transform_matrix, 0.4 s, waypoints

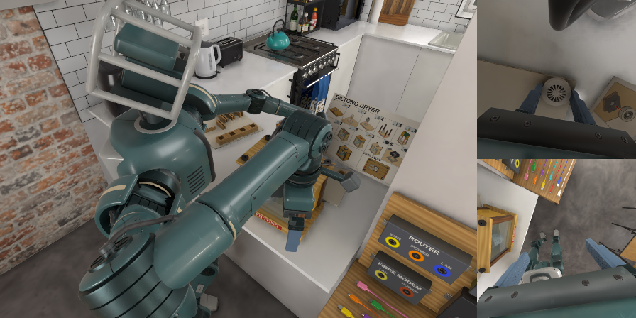R 357 -207 439, 0 0 -100, 0 -100 0, 110. L 534 480 30, 0 0 -100, 46 89 0, 53. Base. Camera 291 -570 899, -8 76 -65, 100 10 0
right matrix: 1.000 0.000 0.000 0.357 0.000 -1.000 0.001 -0.207 0.000 -0.001 -1.000 0.439; gripper: 0.110
left matrix: -0.889 0.459 -0.001 0.534 0.459 0.889 0.004 0.480 0.002 0.003 -1.000 0.030; gripper: 0.053
base: 0.000 0.000 0.000

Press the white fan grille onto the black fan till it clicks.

left matrix: -0.889 0.458 -0.001 0.510 0.458 0.889 0.005 0.438 0.003 0.004 -1.000 0.107; gripper: 0.043
